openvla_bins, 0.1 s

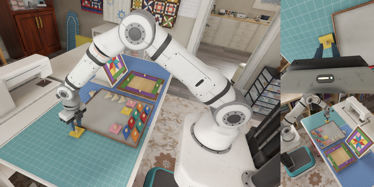R -316 159 745, -13 79 60, 49 -48 73, 28. Base. Camera 662, 12 -80 -59

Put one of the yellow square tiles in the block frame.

128 128 128 128 128 128 64 128 128 128
